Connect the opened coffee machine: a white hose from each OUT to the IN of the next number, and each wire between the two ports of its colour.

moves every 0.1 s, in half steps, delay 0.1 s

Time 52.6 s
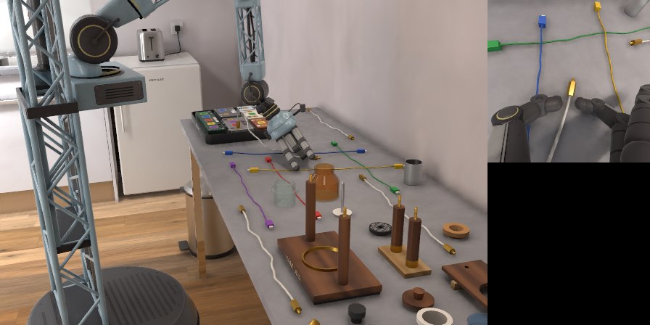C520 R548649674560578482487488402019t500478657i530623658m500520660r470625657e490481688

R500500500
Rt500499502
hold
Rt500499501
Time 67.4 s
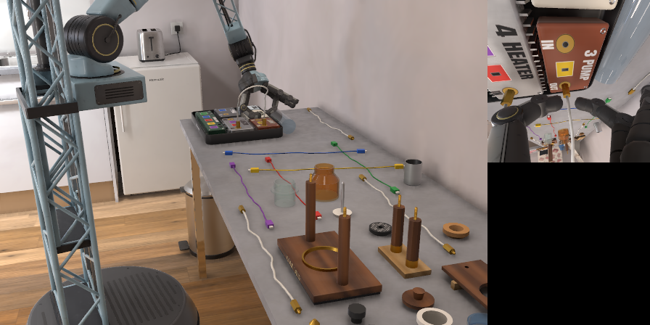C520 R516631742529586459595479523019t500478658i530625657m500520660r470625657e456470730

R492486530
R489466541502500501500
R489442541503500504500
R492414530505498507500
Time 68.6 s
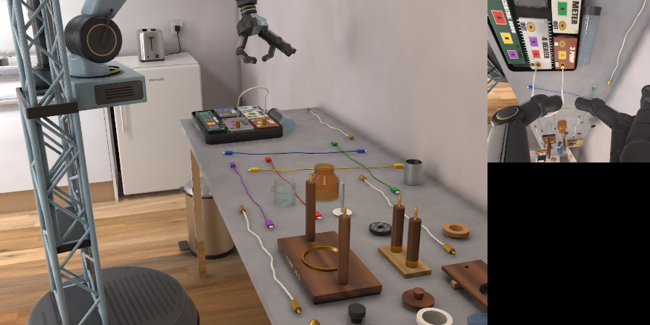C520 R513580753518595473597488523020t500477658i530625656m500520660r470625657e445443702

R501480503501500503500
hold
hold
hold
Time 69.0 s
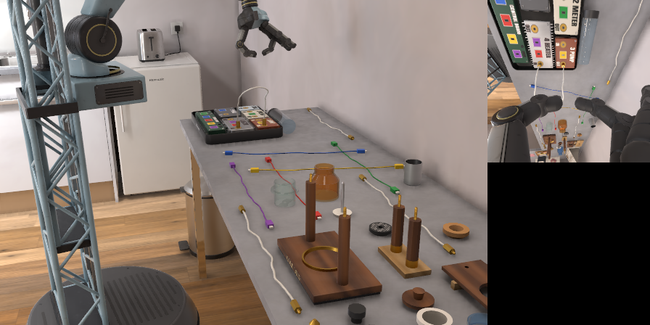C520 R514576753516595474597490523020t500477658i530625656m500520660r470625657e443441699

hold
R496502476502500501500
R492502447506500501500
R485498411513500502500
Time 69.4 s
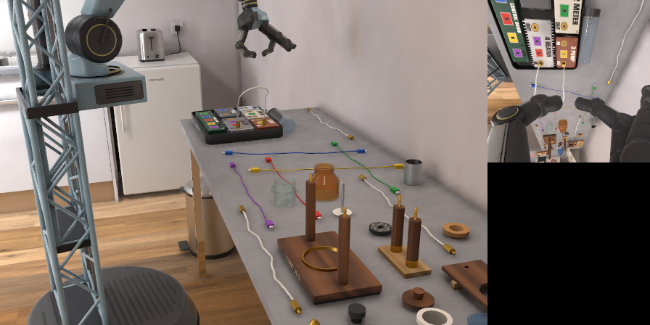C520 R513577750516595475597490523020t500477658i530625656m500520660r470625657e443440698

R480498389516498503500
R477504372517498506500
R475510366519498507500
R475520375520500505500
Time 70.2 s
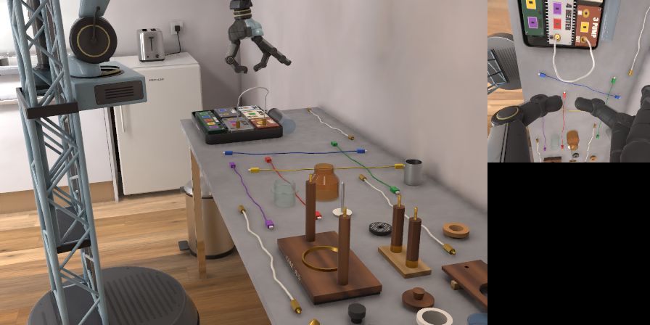C520 R503583706511599501597489523020t500477658i530625656m500520660r470625657e429427670

R483554425519498507500e525506472
R483556430519498507500e534512465
R483556434518498504500e544516459
R482556436518500504500e550520451
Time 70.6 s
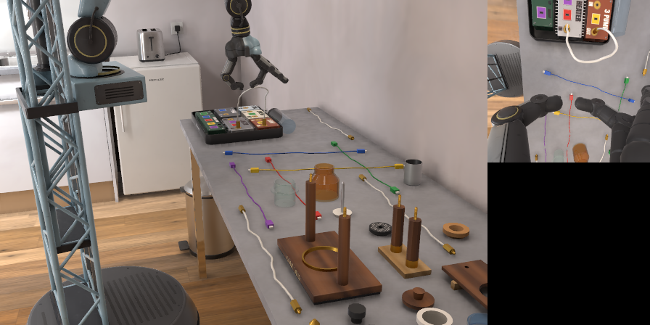C520 R499594691506599515597490523020t500477658i530625656m500520660r470625657e433428664

R481560438518500504500e561526443
R482566440518498504500e568534433
R482568440518498504500e571542425
R480572440518498504500e574550420
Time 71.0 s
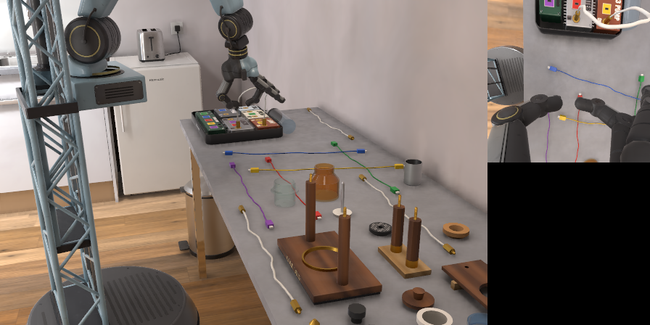C520 R495607679504596527597490522020t500477658i530625656m500520660r470625657e445434653

R479576437518498504500e577558417
R479580437520498505500e578568420
R478584434520498505500e577578417
R478582434520498505500e569584407
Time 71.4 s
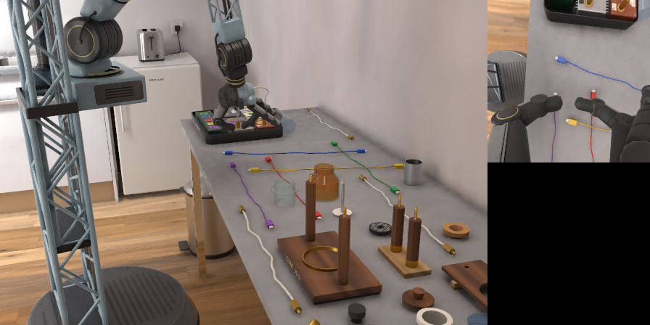C520 R491623666500592540597491522020t500477658i530625656m500520660r470625657e461445636

R482566445516498503500e550572413
R488548461511498501500
R492528479506500501500
R494516488
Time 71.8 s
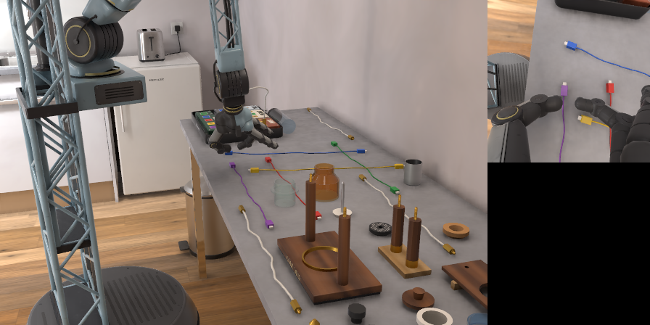C520 R488635656497587550597490522020t500477658i530625656m500520660r470625657e472460619

R498506495
R498502499500500500500
R500500500
hold
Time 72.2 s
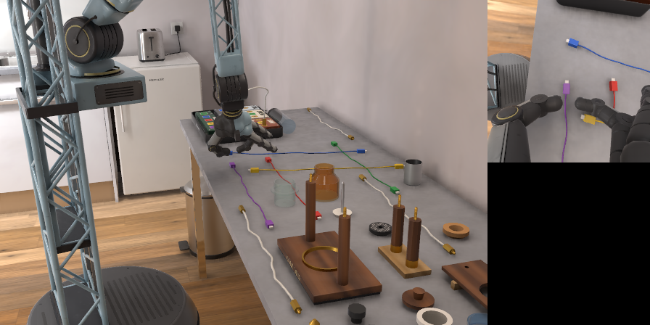C520 R487637656497586551597490522020t500477658i530625656m500520660r470625657e473463616

R500502500
R499508502500506500500
R499518502500514500500
R497528501500522500500
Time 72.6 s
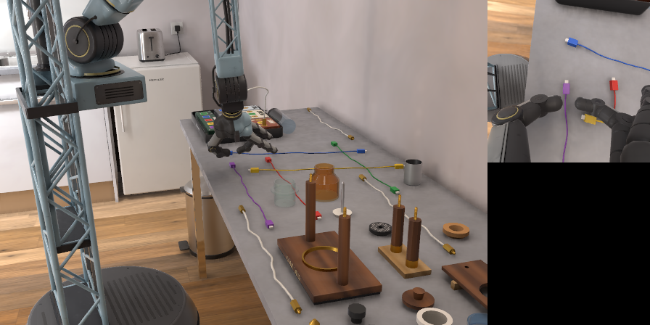C520 R487638656499586551598491519020t500477658i530625656m500520660r470625657e473463615

R495532502500524500500
R495532502500518500500
R497528501
R500516500
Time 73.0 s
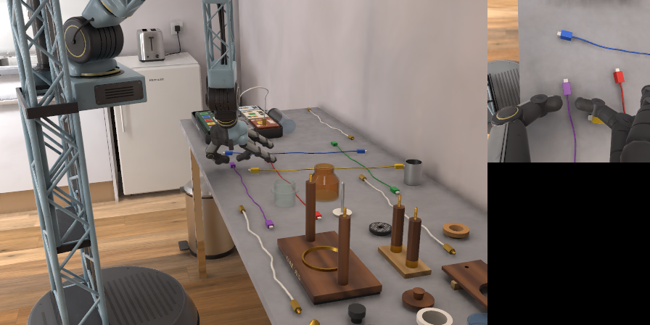C520 R487644656505586550599491505020t500477658i530625656m500520660r470625657e473470602

R500506500
hold
hold
hold
R500502500
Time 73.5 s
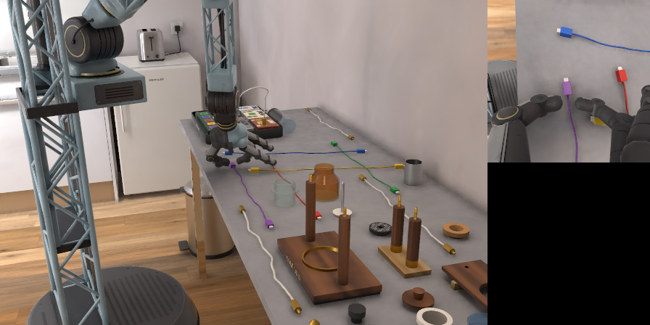C520 R487646656506586550599491505020t500477658i530625656m500520660r470625657e473473599

R500506500500502500500
R500510500
R500510500
R500510500
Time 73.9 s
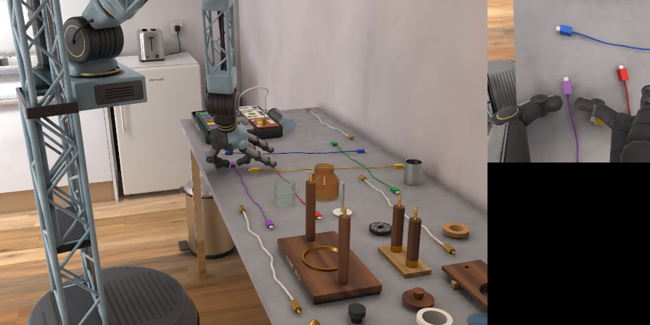C520 R487647656506586550599491504020t500477658i530625656m500520660r470625657e473474598

R500508500
R500508500
R500506500
R500506500
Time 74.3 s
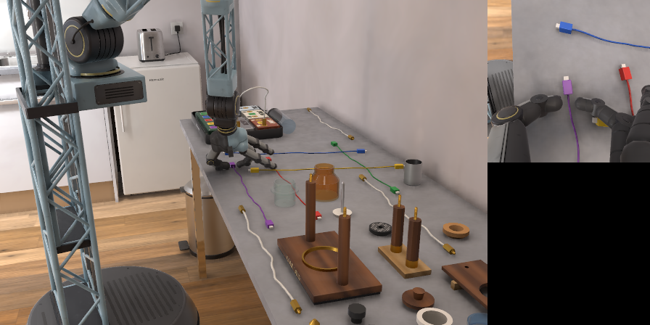C520 R487649656506586550599491504020t500477658i530625656m500520660r470625657e474477596

R500506500e501508494
R500500500
hold
hold
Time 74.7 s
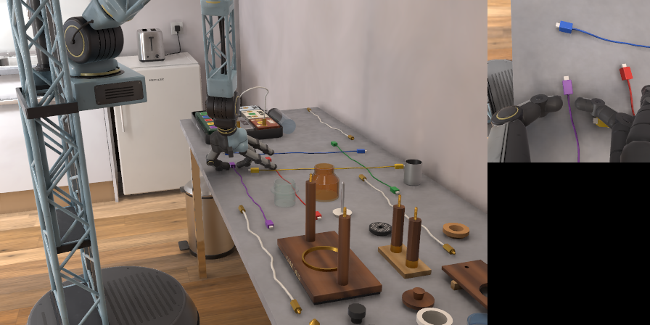C520 R487649656506586550599491504019t500478658i530625656m500520660r470625657e474477595

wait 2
Rt500499500
Rt500501500m500499500
Rt500505500m500496500
Rm500495500
Rm500495500
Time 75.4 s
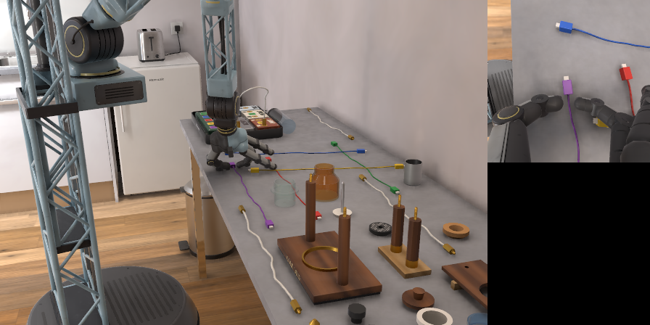C520 R487649656506586550599491504015t500480658i530625656m500518660r470625657e474477595

Rt500503500m500495500
Rt500503500m500495500
Rt500503500m500495500
Rt500504500m500495500
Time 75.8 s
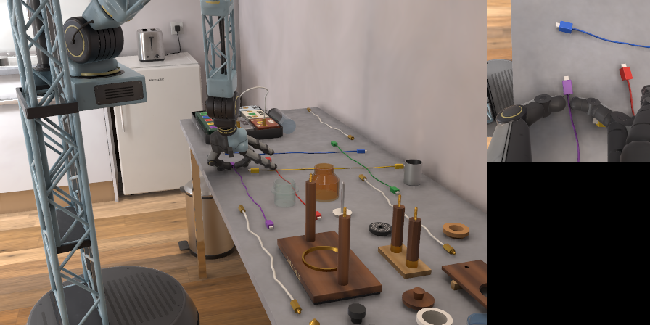C520 R487649656506586550599491504006t500483658i530625656m500512660r470625657e474477595

Rt500504500m500495500
Rt500504500m500495500
Rt500504500m500495500
Rt500505500m500495500
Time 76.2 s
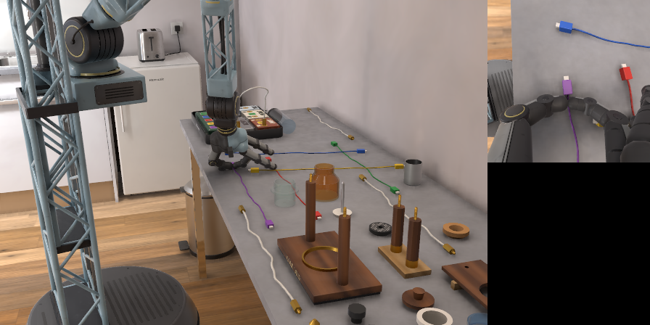C520 R487649656506586550599491504000t500487658i530625656m500508661r470625657e474477595

Rt500505499m500495499
Rt500506499
R500502500t500506499
Rt500502498i500499501m500495497
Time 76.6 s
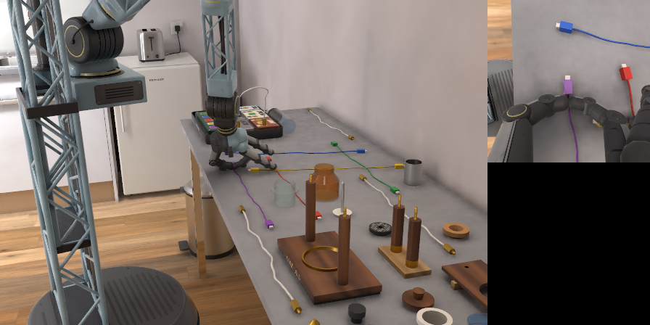C520 R487649656506586550599491504000t500489659i530625656m500507662r470625657e474477595

Rt500505496i500495504m500490494r500497503
R502496501t500507494i500493506m500486491r500493506
R500490500t500509494i500492506m500485490r500491508
R500480500t500507495i500492506m500487492r500492507
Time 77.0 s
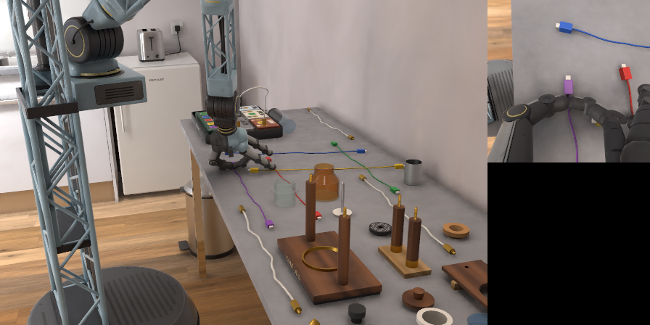C520 R487649656506586550599491504000t500489659i530620661m500507662r470621660e474477596

R500472500t500505497i500492506m500490495r500492506
R502462501i500492505m500491495r500492505
R500456500i500492505
R499460502i500492505
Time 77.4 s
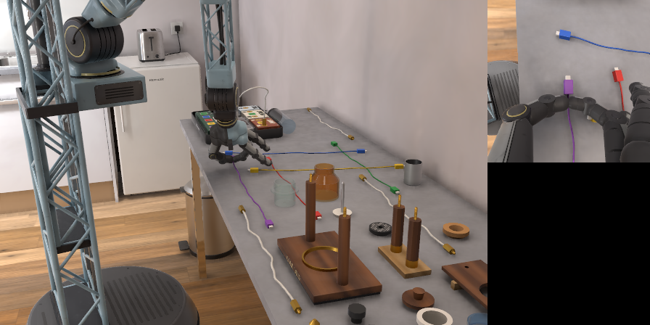C520 R487642656506586550599491504000t500489659i530610668m500507662r470607671e471471600

R499468502i500493504
R500482500i500493504
R500492500i500493504
hold
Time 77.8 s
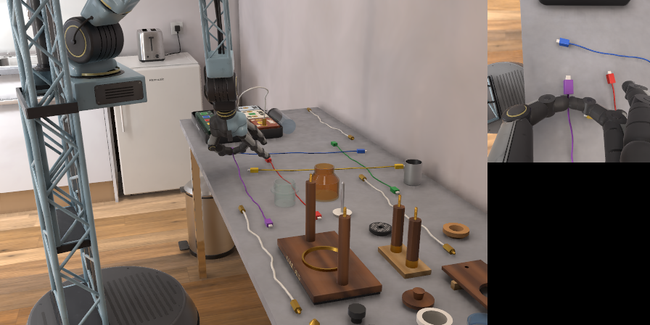C520 R487637656506586550599491504000t500489659i530601673m500507662r470603673e468463606

hold
R498492513493498501500
R496482527487498505500
R494476541484496506500e500458580
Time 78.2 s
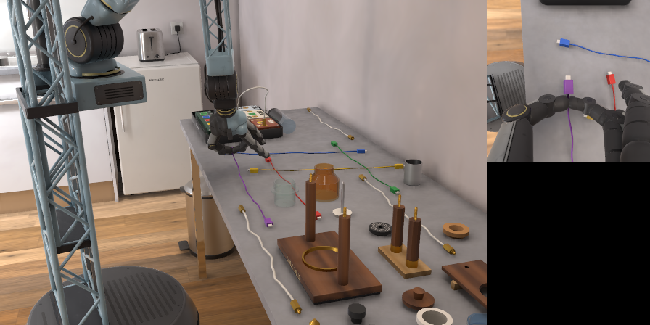C520 R487636657505588548599491505000t500489659i530598675m500507662r470603673e468462608

R491474542481494507500r500506496e499458590
R492474540480494508500t500506496i500499501m500489493r500505497e496458602
R493476539483494507500t500507496i500498501m500488493e495462604
R494480537484494506500t500508495m500487492e493470599
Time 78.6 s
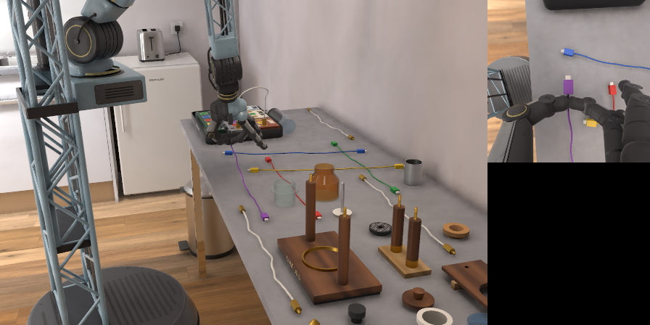C520 R485631665499593536600498509000t500489659i530597675m500507662r470605672e468453626

R495482529487496505500m500485491
R493484528487496505500i500499500
R494484531487496505500t500509494e484478594
R494482531487494505500e480480592
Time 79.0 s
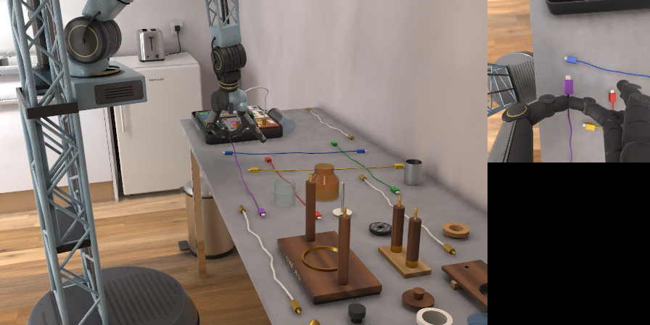C520 R483627671495596527599502512000t500489659i530595676m500507662r470608670e466448645

R495482529487494505500e477482589
R492484530485494504500t500507496i500499500m500488493r500499500e476484588
R492484531485494504500t500507495m500487492e471486584
R490484531486494502500m500488493e469486583
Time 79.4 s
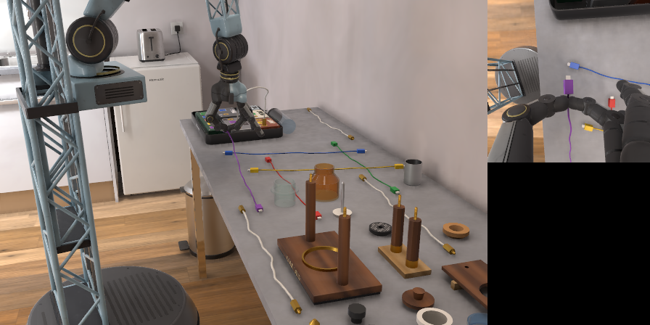C520 R482624677491598517599506516000t500489659i530594676m500507662r470607671e462444662

R490484531486494502500m500487492r500496502e466488581
R490484531484494501500t500505496m500490494r500493504e465490578
R490486531484494501500t500506496e464494576
R490486531486494502500r500495503e464496571
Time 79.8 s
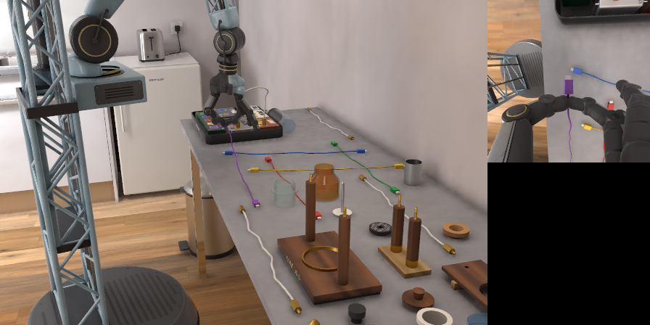C520 R480620683489599507598509519000t500489659i530594676m500507662r470602673e455441678

R486488533484492501500i500501500m500489494r500497501e461496568
R480490533484492497500t500507496m500488493e456496565
R477492534483492494500t500508495m500487492e453496566
R476494533483492494500t500507496m500488493r500497501e451498565
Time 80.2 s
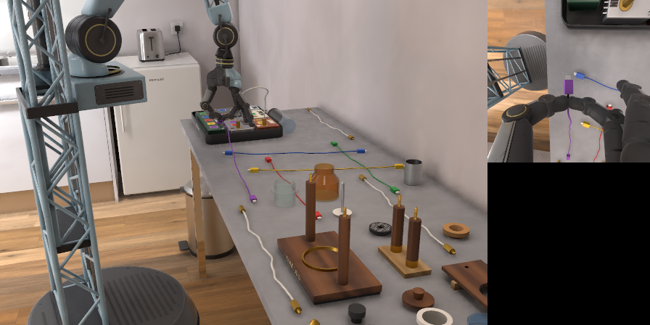C520 R477618689490599496597511523000t500489659i530595676m500507662r470598675e447440692

R476494535485490495500t500508495m500487492e449502564
R475494534485490495500m500486491r500497501e447504565
R473494534484492492500t500509495m500485491e445504565
R472496531484492492500e443506564
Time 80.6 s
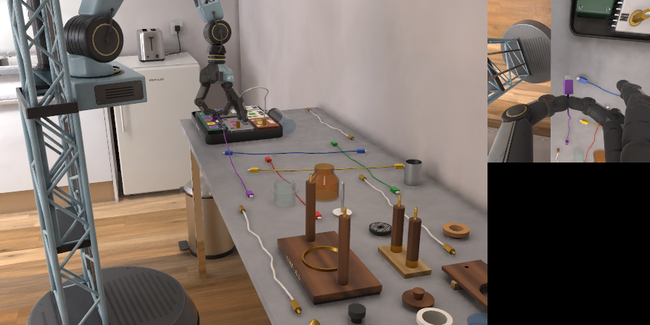C520 R472617696495599484596510528000t500489659i530595676m500507662r470595676e436440705

R472498531485492490500e439510562
R472500531485492490500e437512558
R471500533485490490500e435512558
R471498533485490490500e436514556
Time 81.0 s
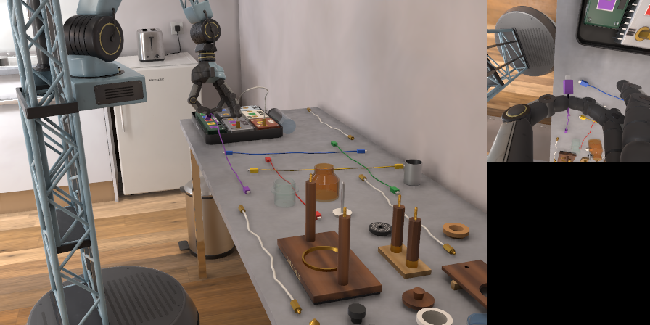C520 R467616702502596473594507532000t500489659i530595676m500507662r470594676e424441717

R470496535485492490500e432514554
R468498538485492489500e426518553
R469500541485490486500e425520551
R470500543485490486500e427522547
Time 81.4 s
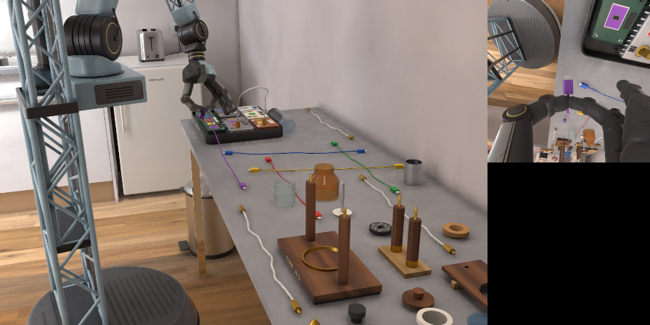C520 R461616709511593464593503537000t500489659i530595676m500507662r470594676e410444728

R470500543485490486500e428524543
R467502564484488481500e420530546
R462504588483486474500e413538552
R475510599484486473500e415550557
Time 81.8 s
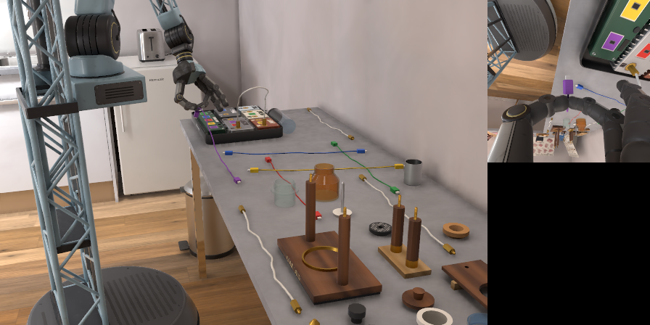C520 R455616720526586455589497545000t500489659i530595676m500507662r470594676e395449737

R495514589488488474500e422560560
R526520566491492478500e447568561
R553526547492496480500
R564528528493498486500
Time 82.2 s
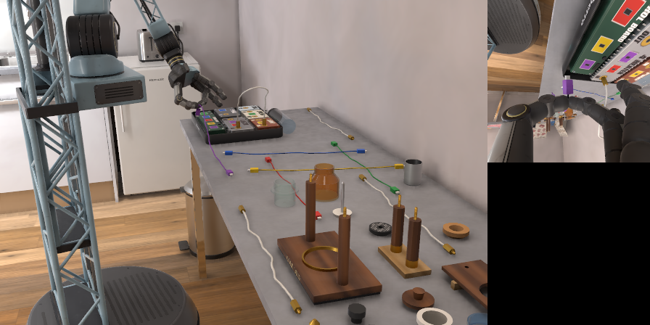C520 R456619737543575450584486552000t500489659i530595676m500507662r470594676e380461749

R560522513495500491500t500508495m500486492
R541514502498500495500m500485491
R527508500499500497500m500486491
R513504500m500487492
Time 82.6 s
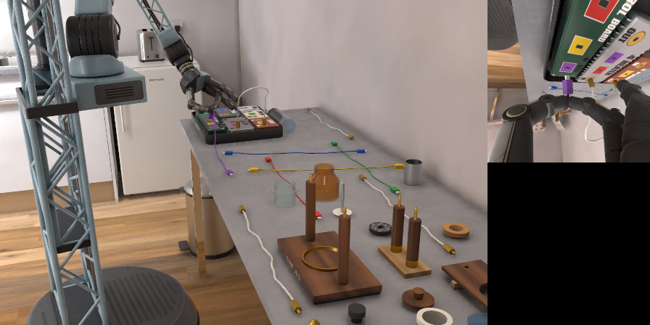C520 R467623740547571448584483552000t500489659i530595676m500507662r470594676e381472758

Rt500506496i500499500m500490494r500499500
Rt500505497i500501500m500491495r500501500
Ri500502499r500502499
Rr500503499
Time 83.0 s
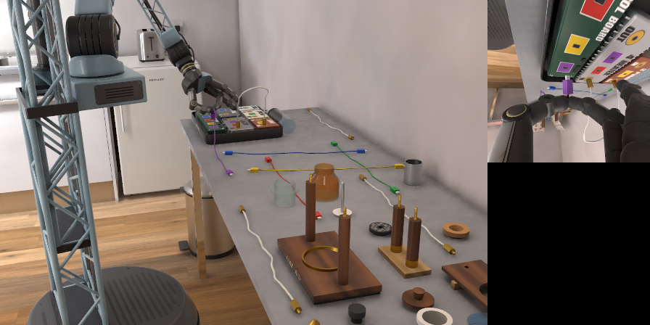C520 R468623740548571448584482552000t500489659i530595676m500507662r470595676e382473759

Ri500502499
hold
hold
R500500500500492500500r500501500
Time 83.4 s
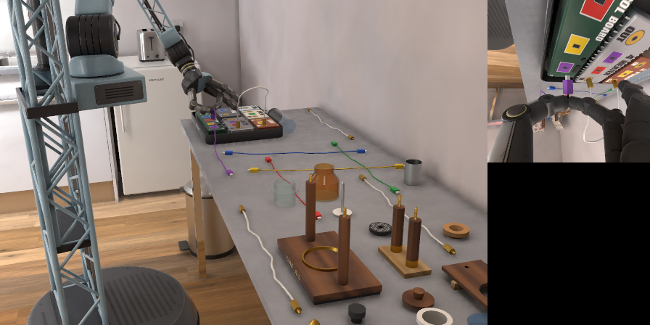C520 R468623740548571448583482552000t500489659i530597675m500507662r470597675e382473759

R503502499500480500500
R504504497500466500500
R507506495498454499500
R507506495499448497500r500499500
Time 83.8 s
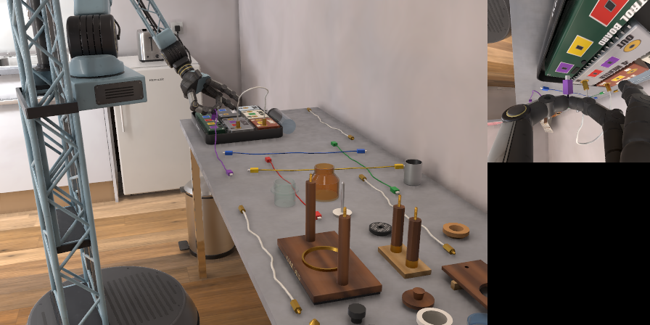C520 R469624740555571456574483565000t500489659i530597675m500507662r470598675e377473759

R504506495501448498500t500506496i500499500m500489493e375562511
R502504496500456500500t500507495i500498501m500488492r500498501
R502504496500468500500t500508495m500487492r500498501
R503502499501480498500m500486491
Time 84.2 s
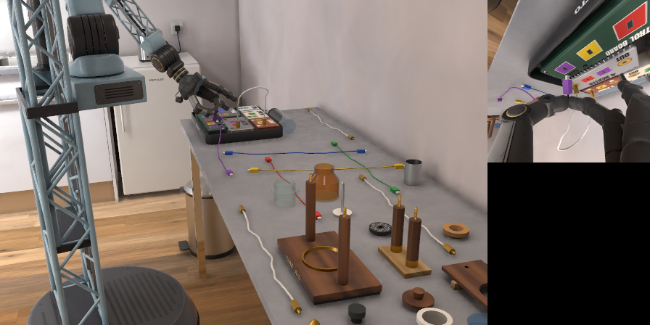C520 R471625739566571476548483586000t500489659i530596676m500507662r470597676e355483761

R503500499501488498500t500506496i500499501m500489493r500498501
R503500499500492500500t500505497m500491495r500499500
R501500498i500501500r500501499
Ri500501499
